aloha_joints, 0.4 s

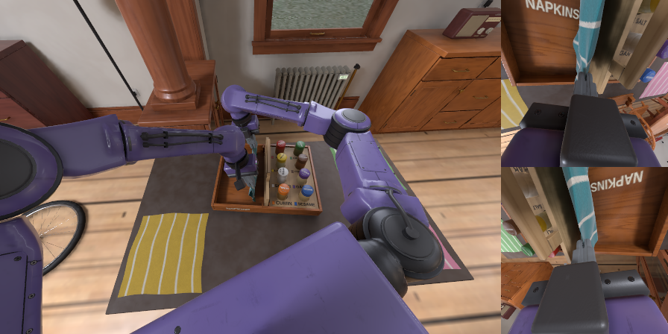R joints 85 39 94 84 -48 -136 -56, 540 -241 129, -15 -26 -95, 45 84 -30, 2. L joints 125 -11 54 89 -15 -53 48, 383 -156 128, -14 -26 -96, -46 -84 29, 2. Torso joints 734. Base. Head -25 55. Camera 116 -30 639, 52 -24 -82, -42 -91 0
[2.189, -0.193, 0.935, 1.547, -0.255, -0.919, 0.837, 0.02, 1.483, 0.675, 1.632, 1.470, -0.834, -2.371, -0.977, 0.02, 0.734, 0.000, 0.000, 0.000, -0.437, 0.960]

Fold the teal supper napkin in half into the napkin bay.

[2.125, -0.126, 0.889, 1.582, -0.296, -0.850, 0.754, 0.03, 1.451, 0.564, 1.608, 1.359, -0.887, -2.345, -0.992, 0.03, 0.734, 0.000, 0.000, 0.000, -0.437, 0.959]
